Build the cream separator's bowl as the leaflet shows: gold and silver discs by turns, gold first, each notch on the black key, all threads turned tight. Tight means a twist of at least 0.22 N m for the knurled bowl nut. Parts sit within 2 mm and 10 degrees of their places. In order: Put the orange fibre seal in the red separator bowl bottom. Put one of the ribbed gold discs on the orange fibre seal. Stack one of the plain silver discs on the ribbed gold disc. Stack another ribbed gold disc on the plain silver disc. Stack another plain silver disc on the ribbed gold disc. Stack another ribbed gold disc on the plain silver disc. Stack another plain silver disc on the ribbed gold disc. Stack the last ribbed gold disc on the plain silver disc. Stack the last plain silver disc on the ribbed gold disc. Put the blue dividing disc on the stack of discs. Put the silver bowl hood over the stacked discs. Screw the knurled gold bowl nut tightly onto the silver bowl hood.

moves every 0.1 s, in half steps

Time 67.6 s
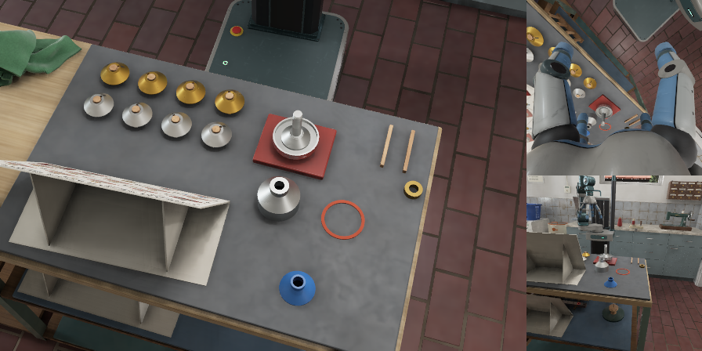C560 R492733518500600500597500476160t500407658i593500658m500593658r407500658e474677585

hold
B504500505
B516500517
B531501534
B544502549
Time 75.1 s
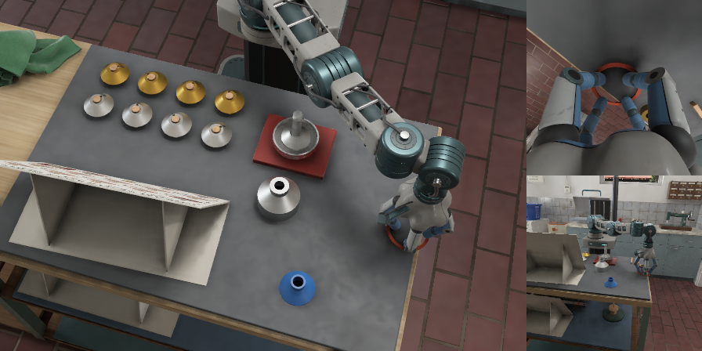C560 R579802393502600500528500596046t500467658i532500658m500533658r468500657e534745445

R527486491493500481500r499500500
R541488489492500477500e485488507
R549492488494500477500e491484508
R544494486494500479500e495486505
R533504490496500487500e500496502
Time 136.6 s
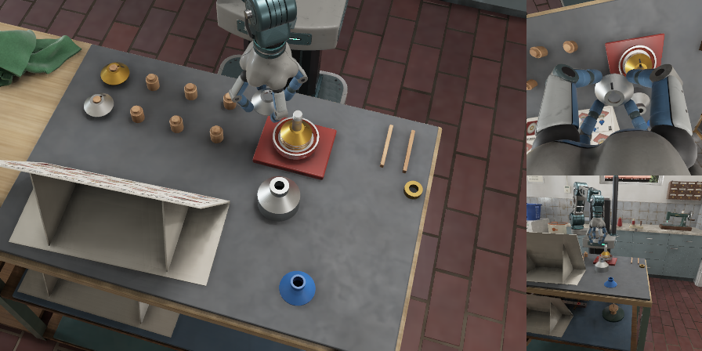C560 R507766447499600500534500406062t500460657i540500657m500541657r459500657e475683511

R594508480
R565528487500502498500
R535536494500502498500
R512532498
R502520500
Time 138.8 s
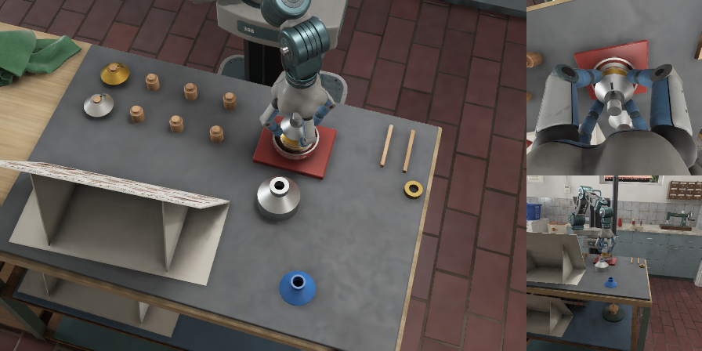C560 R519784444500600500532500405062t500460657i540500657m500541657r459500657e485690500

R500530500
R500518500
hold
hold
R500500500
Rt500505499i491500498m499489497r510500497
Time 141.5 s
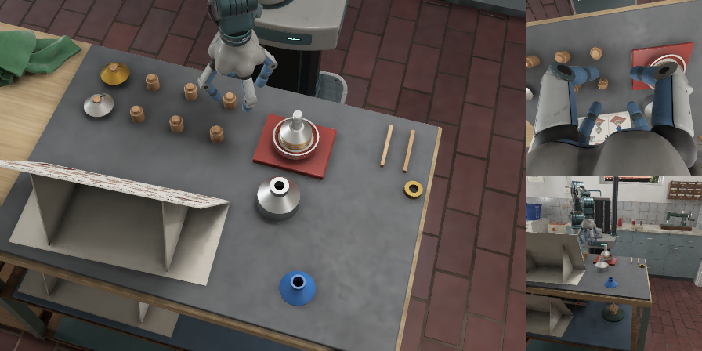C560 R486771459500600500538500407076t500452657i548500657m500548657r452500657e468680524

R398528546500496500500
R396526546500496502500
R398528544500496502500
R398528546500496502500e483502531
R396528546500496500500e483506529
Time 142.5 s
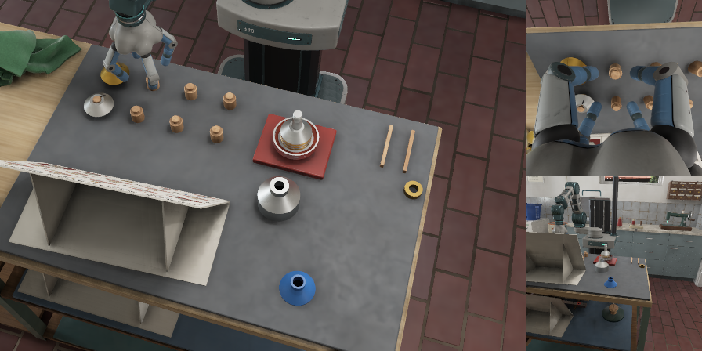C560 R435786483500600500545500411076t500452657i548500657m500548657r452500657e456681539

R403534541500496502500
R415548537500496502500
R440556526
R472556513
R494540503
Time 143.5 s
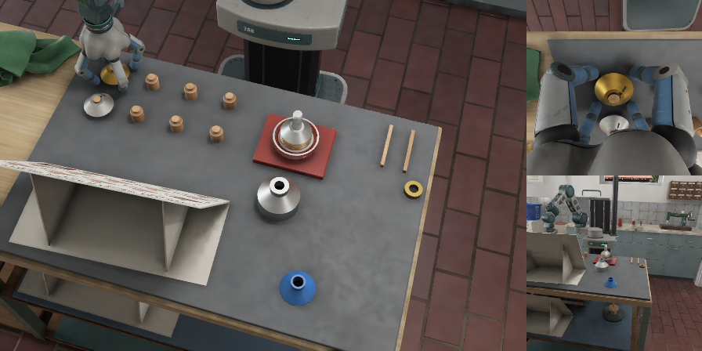C560 R414801493500600500548500412076t500453657i548500657m500548657r452500657e445686535

Rt500512500i488500500m500488500r511500500
Rt500512500i488500500m500488500r511500500
Rt500501500i499500500m500498500r501500500
Rt500502498i496500498m500494497r504500498
Rt500506497i491500496m500489496r509500497
R500496498
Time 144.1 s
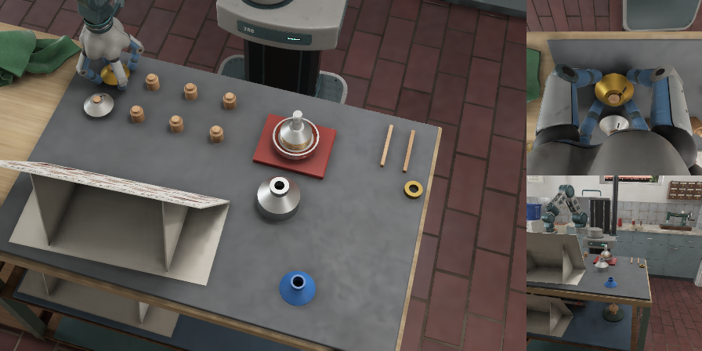C560 R414801493500600500548500412063t500460657i540500657m500541657r458500657e445686535

R500472500i491500498
R506448497500498500500i492500498
R532442486500492500500e533480527
R564448471500484500500e540484518
R587458461500480500500
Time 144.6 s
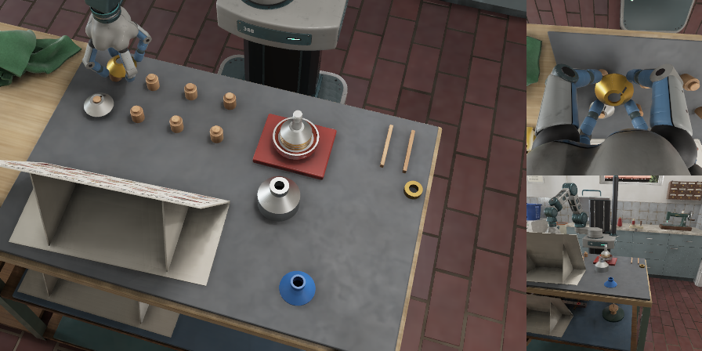C560 R420790490500600500553500415062t500460657i540500657m500541657r458500657e451683539

R596468457500478500500
R598474455502476498500
R600474457502476498500
R600472457500476498500
R598472457500476500500
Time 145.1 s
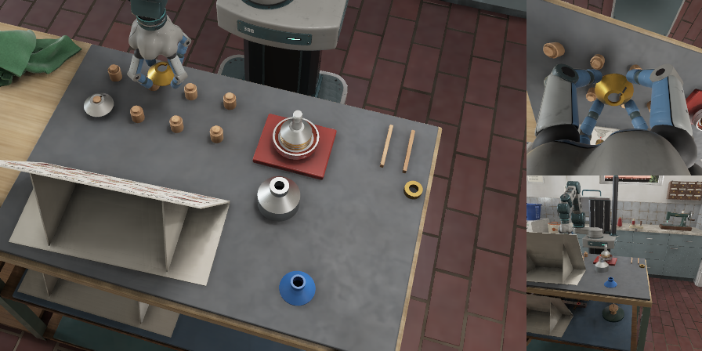C560 R448781477500600500571500430062t500460657i540500657m500541657r458500657e460679538

R598472455500476500500
R598474455500476498500
R598474457500476498500
R598472457500476500500e523508468
R598472457500476500500
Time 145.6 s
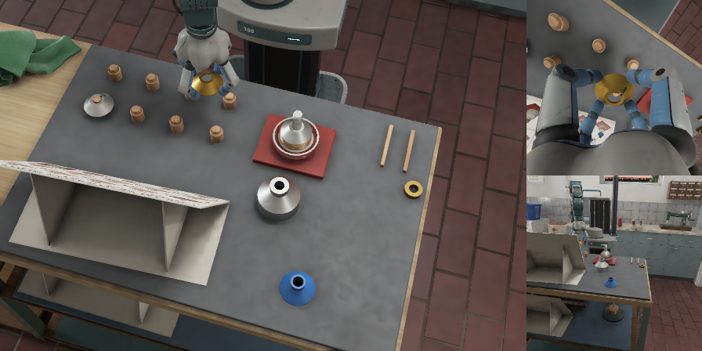C560 R471775466499600500583501445062t500460657i540500657m500541657r458500657e465679531

R598474457500478498500
R598474455502478498500
R598474455502476500500
R600474457500476500500
R600478457498476498500
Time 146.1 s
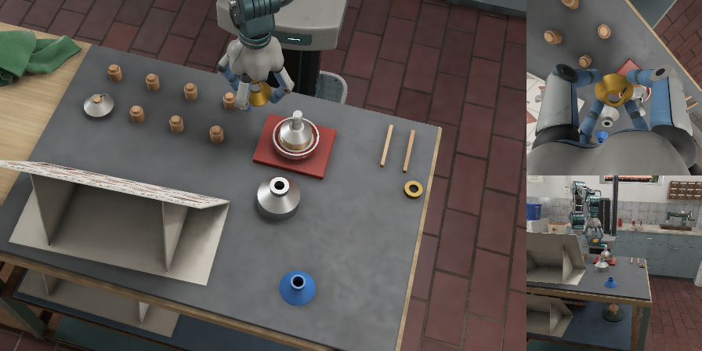C560 R500767453499600500594501466062t500460657i540500657m500541657r458500657e472681517

R600488455500476498500
R596500455500478498500
R576520467500484500500
R547534480498490500500e531524470
R521534490498494498500e516518485
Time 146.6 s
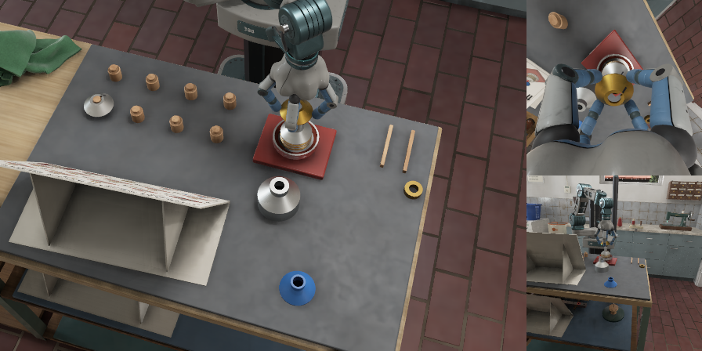C560 R519770444499600500598501480062t500460657i540500657m500541657r458500657e482685503

R506524497
R502516498
R500510500
R498506502
R498504500
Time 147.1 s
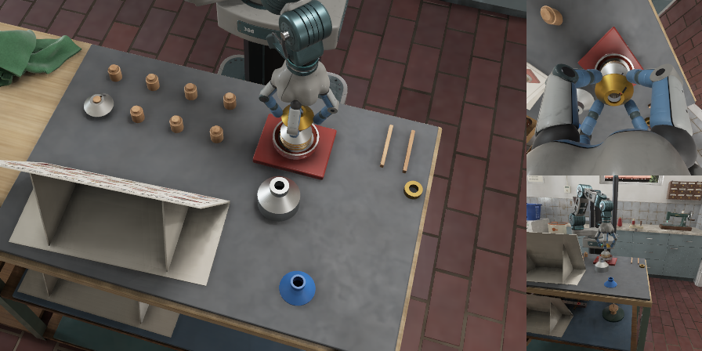C560 R519774444500600500598500481062t500460657i540500657m500541657r458500657e483687502

R500502500
hold
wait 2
R498502502
R498504502500498500500
R500508502
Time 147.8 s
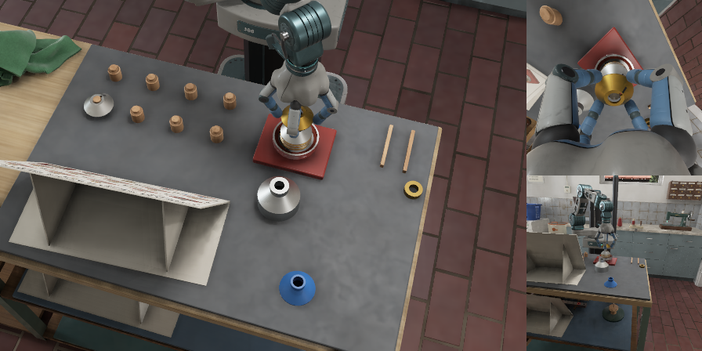C560 R519775444500600500598500482062t500460657i540500657m500541657r458500657e483687502

R500514500
R500520500
R500522500
R500524500
R500528500
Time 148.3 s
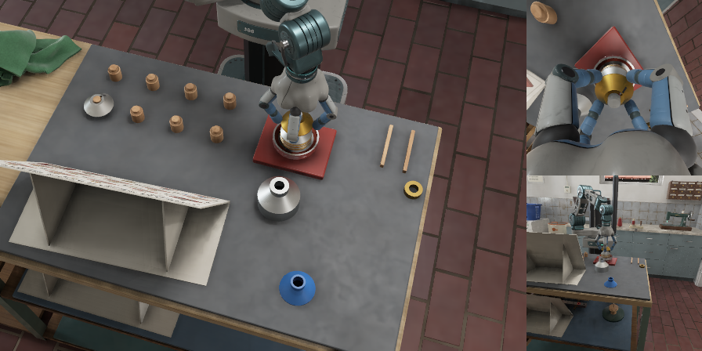C560 R519781444500600500598500482062t500460657i540500657m500541657r458500657e484688501

R500532500
R500532500
R500524500
R500516500
hold
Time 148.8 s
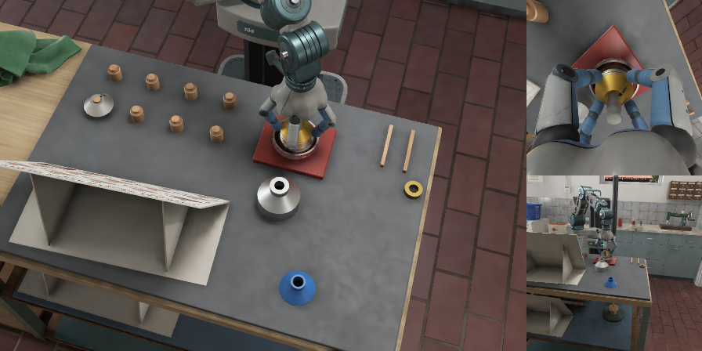C560 R519787444500600500598500482062t500460657i540500657m500541657r458500657e485690499

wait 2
Rt500503500i496500499m500495499r505500499
Rt500501500i499500500m500499500r501500500
Rt500498500i502500500m500502500r498500500
Rt500496500i504500500m500504500r496500500
Rt500495500i505500500m500505500r495500500
Rr497500500
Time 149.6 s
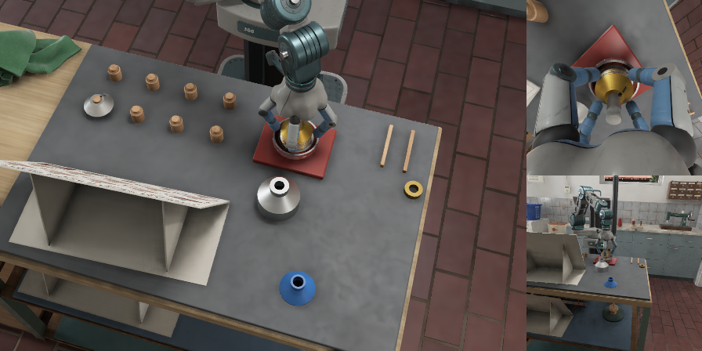C560 R519787444500600500598500482072t500455657i545500657m500546657r454500657e485690499

Rt500497500i503500500r498500500
hold
R500484500i502500500r499500500
R500458500t500499500
R496428501
R492404499
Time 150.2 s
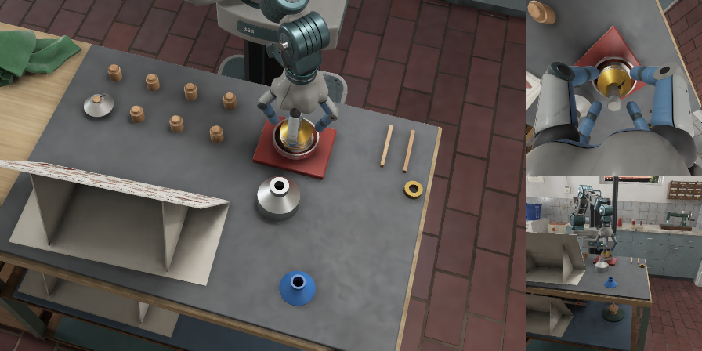C560 R519779444500600499598500482076t500452657i548500657m500547657r453500657e483687501

R467414495500506500500
R428450492502516502500
R395484491502524502500e460498525
R386502497502524500500
R386512509500524500500
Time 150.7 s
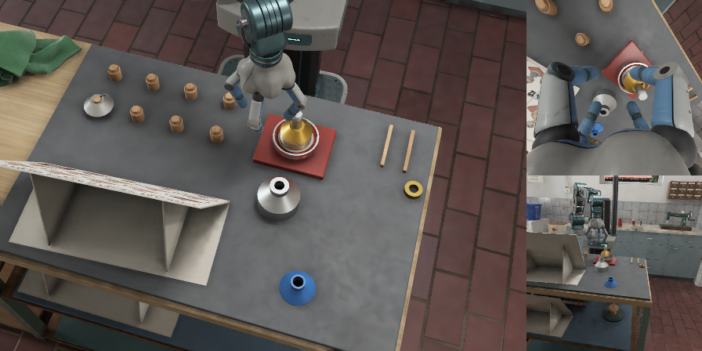C560 R503767443500600500595500470076t500452657i548500657m500547657r453500657e474684508

R390522521500524500500
R391528529500526502500
R392528531500526502500
R394528530500524500500
R394528530500524500500
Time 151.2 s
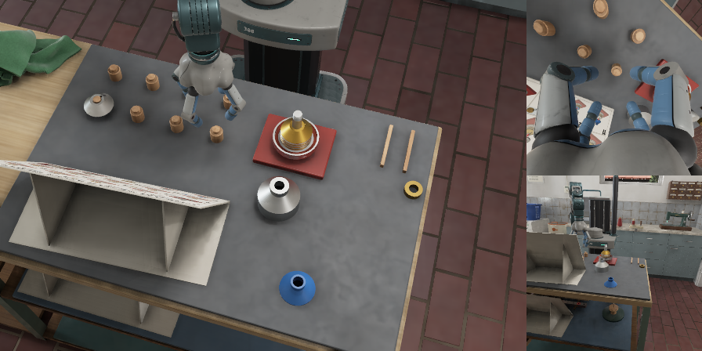C560 R471774450500600500585500448076t500452657i548500657m500547657r453500657e465682517

R392528532500524500500
R392528531500524502500e471508523
R392528531500526502500e471514519
R394528530500526500500
R394528530500524500500
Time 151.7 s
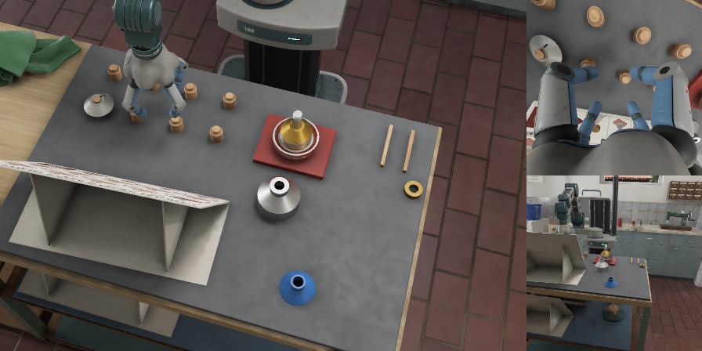C560 R443781459501600500571500430076t500452657i548500657m500547657r453500657e456685522

R394530530500524502500
R394528530498526502500
R394528532500526502500
R399534529500522500500
R411548525500520500500
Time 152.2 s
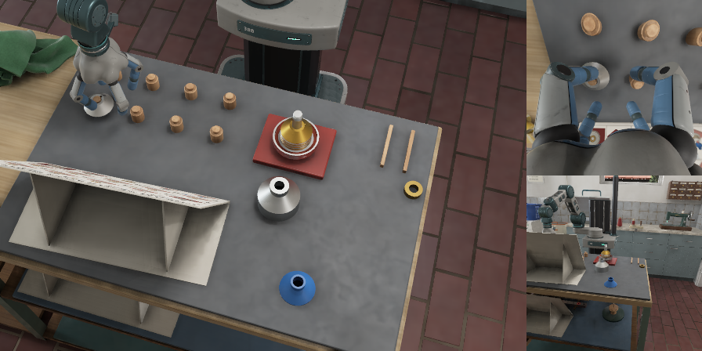C560 R418788467500600500555500417076t500452657i548500657m500547657r453500657e445689522

R438556517498514502500
R471556507
R494542501500502502500e492520491
hold
hold
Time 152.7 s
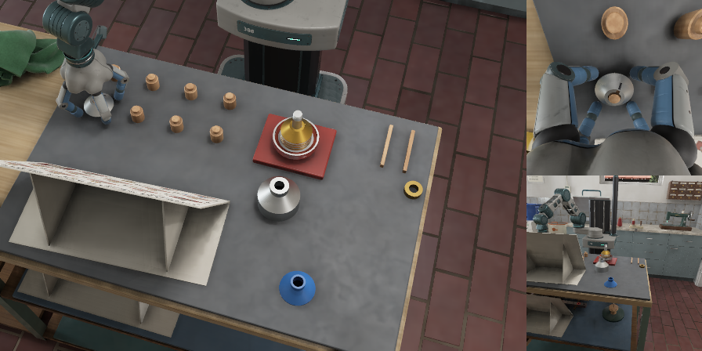C560 R407801470500600500548500412076t500452657i548500657m500547657r453500657e439695519

hold
hold
Rt500505500i495500500m500494500r505500500
Rt500511500i489500500m500488500r511500500
Rt500511500i489500500m500488500r511500500
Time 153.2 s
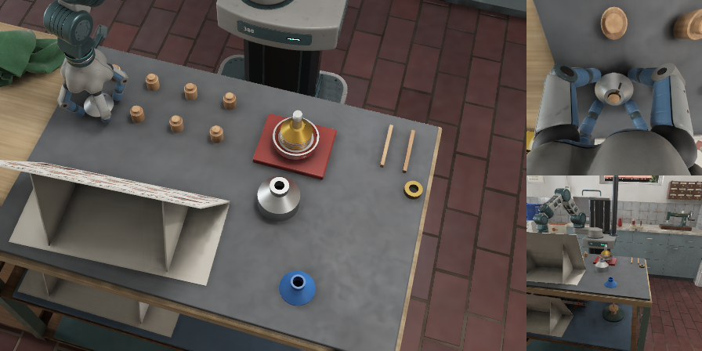C560 R407801470500600500548500412064t500459657i542500657m500541658r458500657e439694519

Rt500500501i499500500m500498500r501500500
R500502500t500502499i496500499m500494498r504500499
Rt500505498i491500497m500489496r509500497
R500496500r510500497
R500474500
R506450499i492500498
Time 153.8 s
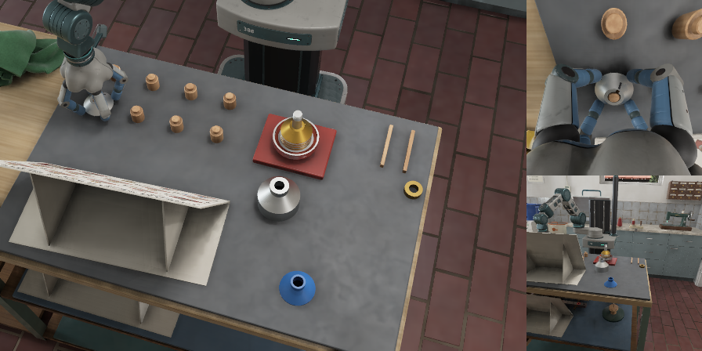C560 R407799470500600501548500412063t500459657i541500657m500541657r459500657e440694520

R535442492500496500500
R568448484500492500500
R592458478500490500500
R602466479500488500500
R604472478500488500500
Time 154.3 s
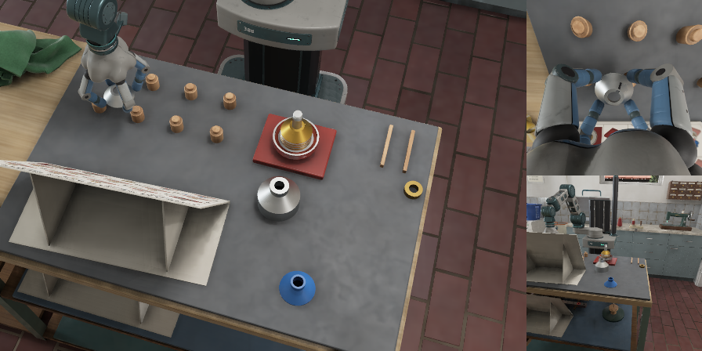C560 R422787466499600500553500415063t500459657i541500657m500540657r459500657e450686524

R604474476500488498500
R605474476502488498500e535490502
R606472478502488498500e535494500
R604472478500488500500
R604472478500488500500
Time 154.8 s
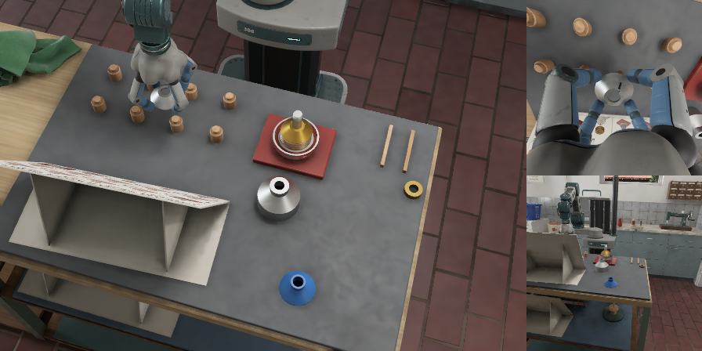C560 R452779460499600500563500422063t500459657i541500657m500540657r459500657e460682524

R605474476502488498500
R605472476502488498500
R604472478500488500500
R604474478500488500500
R604474476500488498500
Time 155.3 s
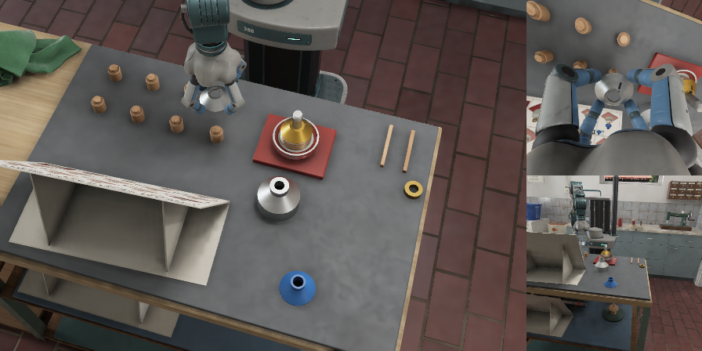C560 R480772453499600500571501429063t500459657i541500657m500540657r459500657e467681519

R604474476500488498500e531508470
R604474478500488500500e535510468
R604478478500488500500e538512461
R607488476500488498500
R604500476500488498500
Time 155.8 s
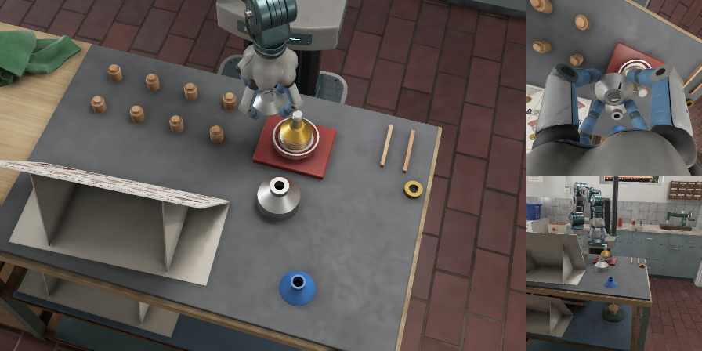C560 R504766447499600500577500436063t500459657i541500657m500540657r459500657e477683509

R580518482500490500500
R551532489500494500500
R524532496
R508524499
R500516500
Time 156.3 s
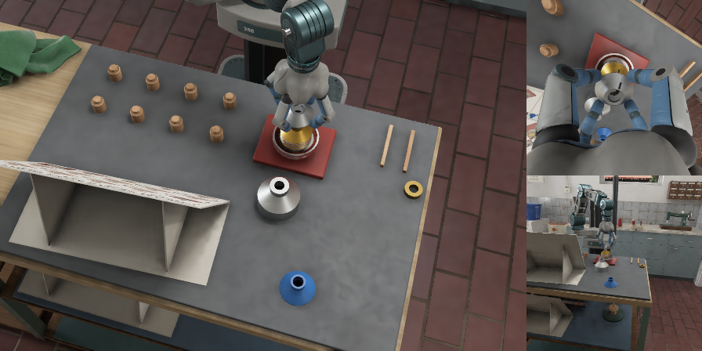C560 R520772444499600500581501441063t500459657i541500657m500540657r459500657e483687502

R498512500
hold
R500504500
hold
hold
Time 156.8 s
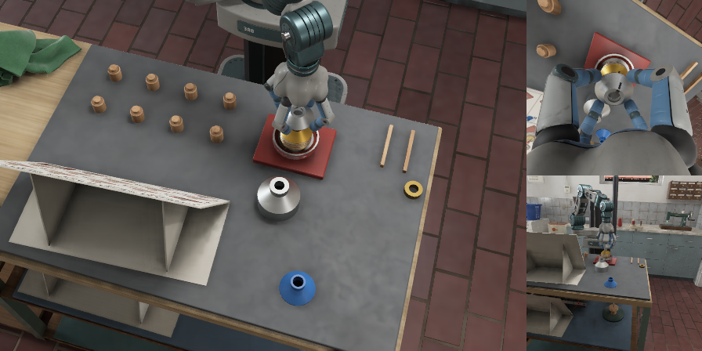C560 R519774444500600500581500441063t500459657i541500657m500540657r459500657e483687502

hold
R500502500500498500500
R500504500500496500500
R500508500
R500512500
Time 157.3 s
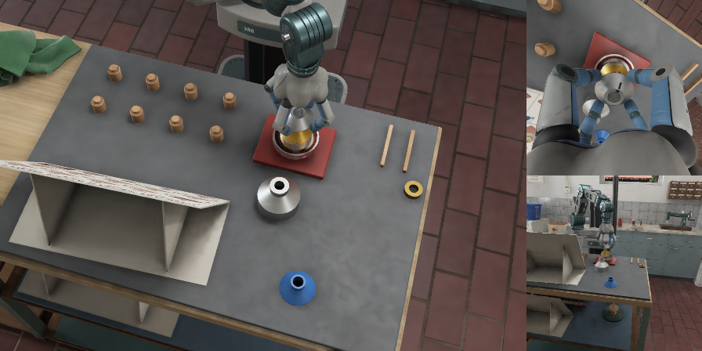C560 R519775444500600500582500443063t500459657i541500657m500540657r459500657e483687502

R500516500
R500520500t500506498i492499498m500491498r508499498
R500524500
R500528500
R500528500
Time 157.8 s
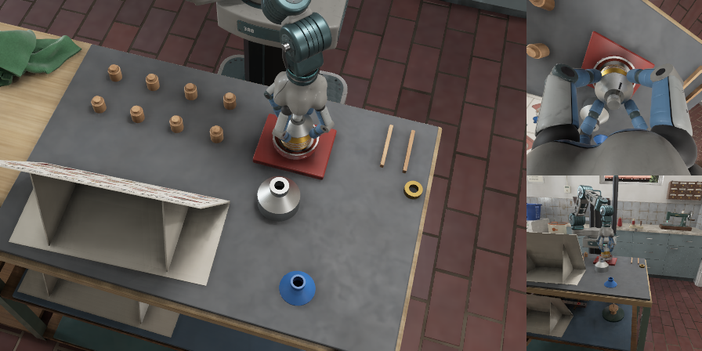C560 R520782444500600500582501443063t500459657i541500657m500541657r459500657e484688500

R500526500
R500520500
R500514500
hold
R500502500i492499498m500490497r508499498
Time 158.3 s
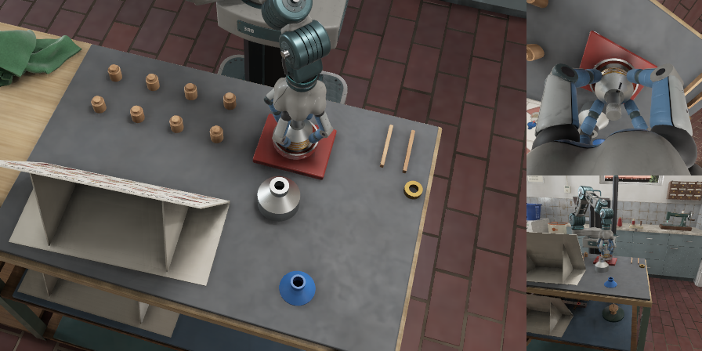C560 R520786444500600500582500443063t500459657i541500657m500541657r459500657e485690499

Ri492499498r508499498
Ri492499498r508499498
Ri492499498r508499498
Ri492499498r508499498
Rt500503499i495499498m500494498r506499498
Rt500501500i499500500m500499500r501500500
Rt500499500i502500500m500502500r498500500
Rt500496500i504500500m500503500r496500500
Rt500495500i505500500m500504500r495500500
Rt500497500m500505500
Rt500498500r497500500
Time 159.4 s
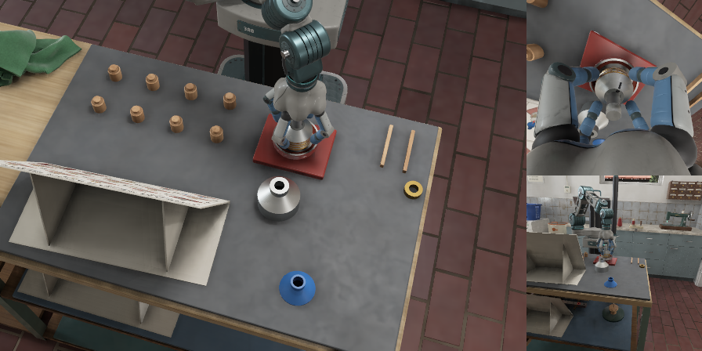C560 R520786444500600500582500443072t500454657i546500657m500545657r454500657e485690499

hold
R500492500t500498500
R500468500i501500500
R500440498
R499416492e487486516
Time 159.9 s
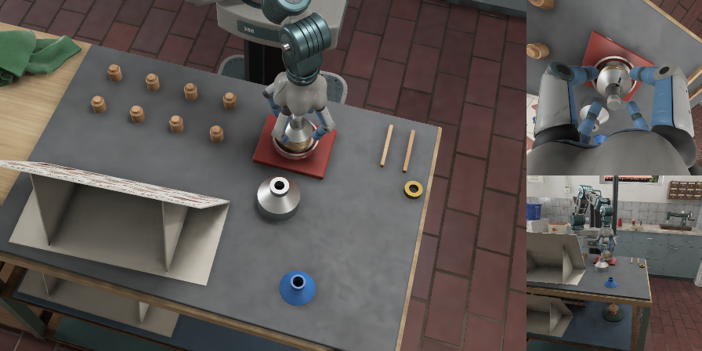C560 R520779444500600500582500443076t500452657i547500657m500547657r453500657e484688500

R500412476500500500500
R502442439500502500500
R502478406498502500500
R502506390498504500500
R502514390496504499500
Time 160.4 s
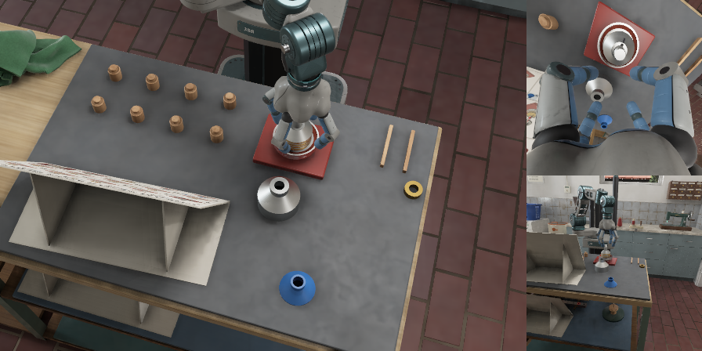C560 R519767427500600499581499441076t500452657i547500657m500547657r453500657e486690490

R502522390496504499500
R502526390496504499500e524552417
R502528390494504501500
R500528392
R504528390494502499500
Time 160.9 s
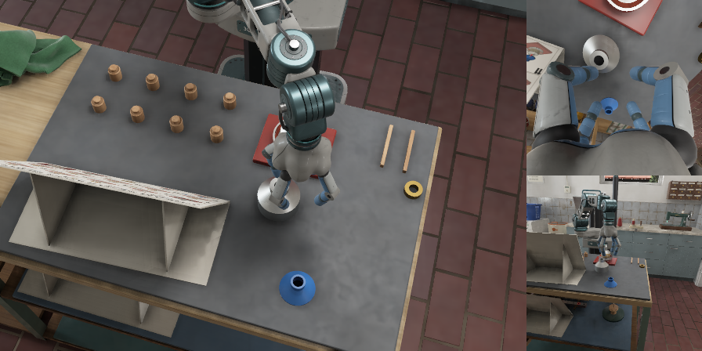C560 R519773398500600497579498439076t500452657i547500657m500547657r453500657e493703467

R504530390494504499500
R502528390494504499500
R503528396
R502524416496502501500
R501522435494504501500
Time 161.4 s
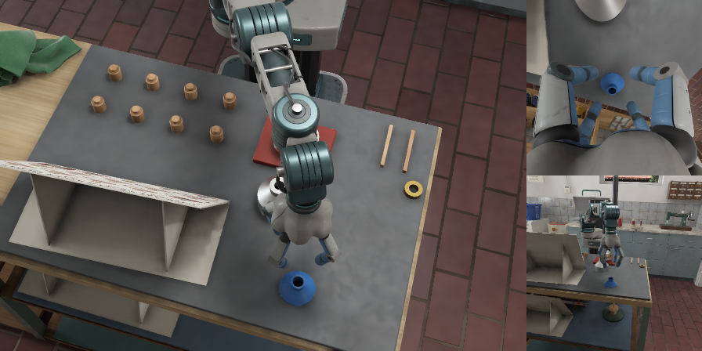C560 R519780372501600495578496437076t500452657i547500657m500547657r453500657e502718446

R501518443e542556460
R500524453e539558467
R503538469e529546481
R501534484e517524493
R501518492e508508499
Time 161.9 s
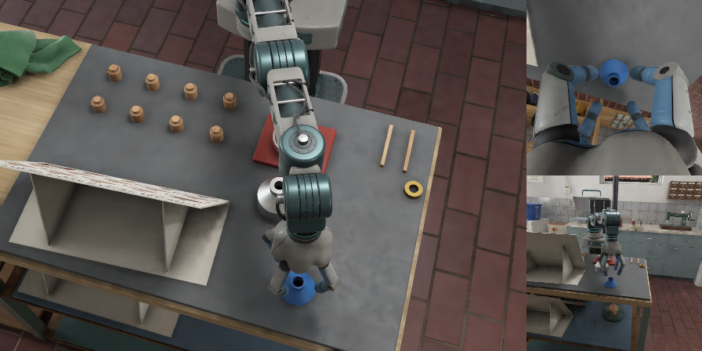C560 R519786363501600492577495436076t500452657i547500657m500547657r453500657e510731438

hold
R500500498
hold
hold
R500516500t500505500i495500500m500494500r505500500e490500504
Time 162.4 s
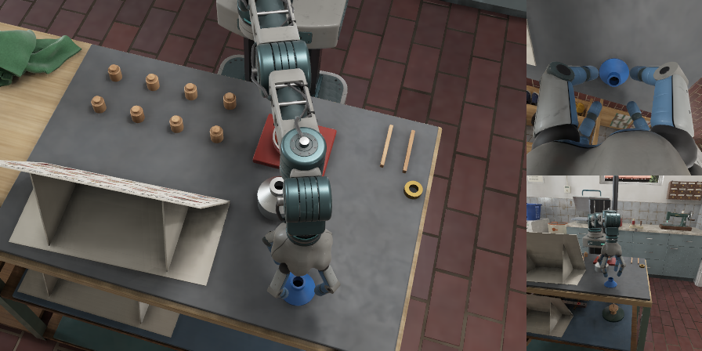C560 R519787362501600492577495436076t500452657i547500657m500547657r453500657e511731438

R498532500t500511500i489500500m500488500r511500500e487500504
R496538499t500511500i489500500m500488500r511500500e490502504
R500534498t500511500i489500500m500489500r511500500
R502526500t500501500i498500500m500497499r503500500
R500522500t500504499i493500498m500492497r508500498
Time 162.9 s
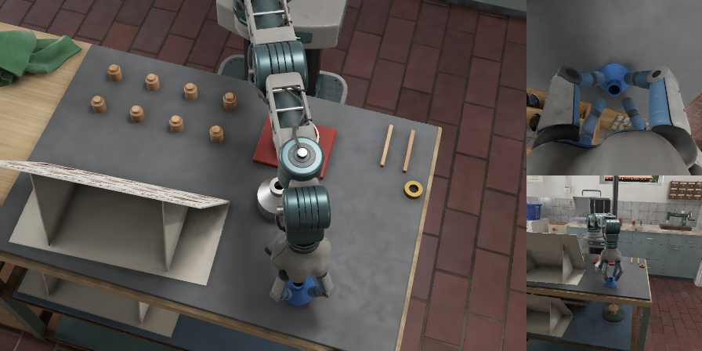C560 R519795362500600492577495436049t500465657i535500657m500534657r465500657e509732438

R498512498t500500501i500500501m500499500r501500500
Rt500504500i495500499m500495499r505500499
Rt500502501i499500501m500501502r500500501
Rt500502500i497500500m500498500r503500500
R500500500t500499500i502500501m500502501r498500501
Rt500503499i496500499m500496499r504500499
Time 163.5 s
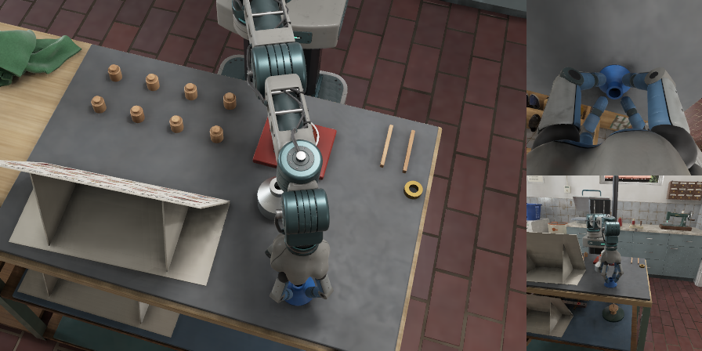C560 R519797362500600492577495436043t500468657i531500657m500530657r470500657e509733438

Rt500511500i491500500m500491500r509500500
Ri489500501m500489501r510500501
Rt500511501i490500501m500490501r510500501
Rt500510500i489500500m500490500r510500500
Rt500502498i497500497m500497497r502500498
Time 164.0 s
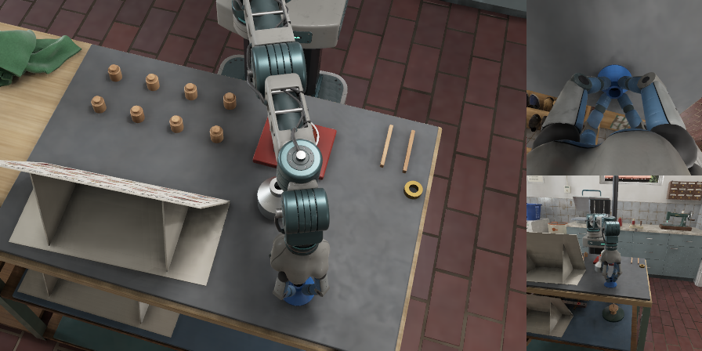C560 R519796362500600492577494436024t500479659i522500659m500522659r479500659e509732438

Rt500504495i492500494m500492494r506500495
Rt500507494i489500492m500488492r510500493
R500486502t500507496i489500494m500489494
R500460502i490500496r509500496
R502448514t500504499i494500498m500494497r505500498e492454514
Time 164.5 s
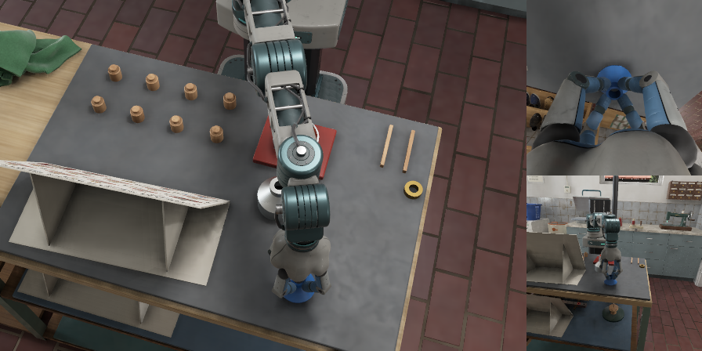C560 R519792362501600492577494436023t500479656i522500656m500521656r479500656e509731439

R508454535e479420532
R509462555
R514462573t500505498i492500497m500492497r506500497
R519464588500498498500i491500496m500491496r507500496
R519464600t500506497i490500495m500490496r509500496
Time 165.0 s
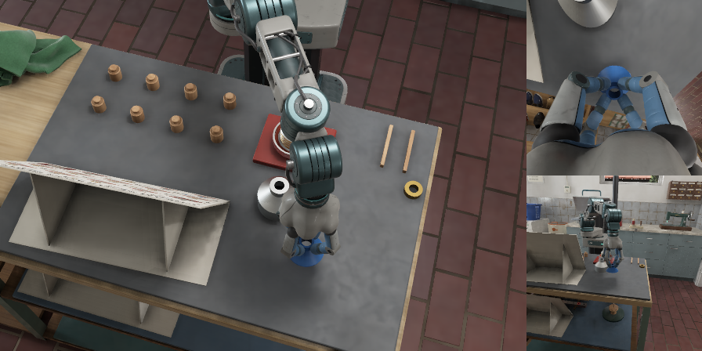C560 R523783377500600491577494436024t500479657i522500657m500521656r479500656e502709452

R520464604502498500500
R523466602
R523466600504496499500
R521466600
R521464600
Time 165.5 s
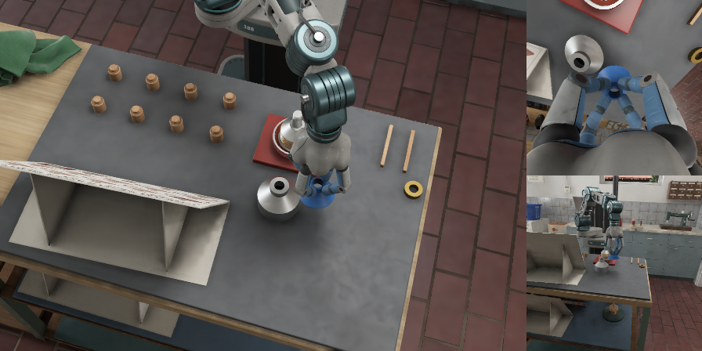C560 R529773406501600491578494438023t500479656i522500656m500521656r479500656e497692472

R523466602502498500500
R523464602e480466572
R521464600502496500500
R521464600
R516466597
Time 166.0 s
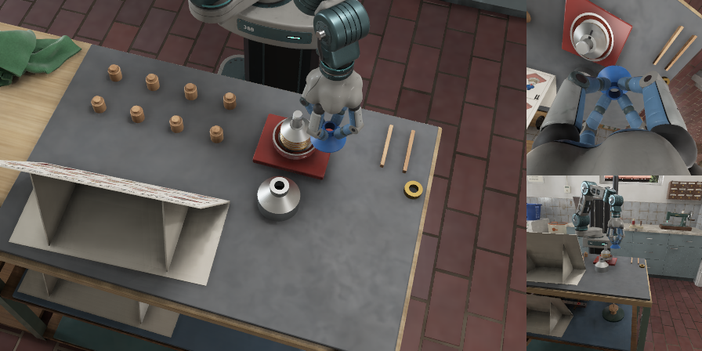C560 R535764433501600491580493440023t500479656i522500656m500521656r479500656e492682492

R505468592502498502500
R471476566
R428488528504498499500
R417508504504498499500
R435528499502498500500
